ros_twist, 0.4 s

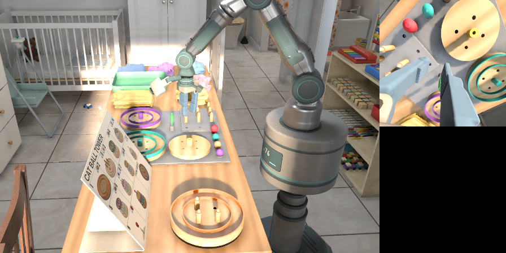R 451 -265 123, 0 1 -100, 95 30 1, 30. Base. Camera 977 1077 823, -33 -82 -47, -93 37 1

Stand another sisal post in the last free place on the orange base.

twist: {linear: {x: -0.064, y: -0.193, z: -0.042}, angular: {x: 0.00, y: 0.00, z: 0.11}}
gripper: {position: 0.030}
cmd_vel: {linear: {x: 0.000, y: 0.000}, angular: {z: 0.000}}
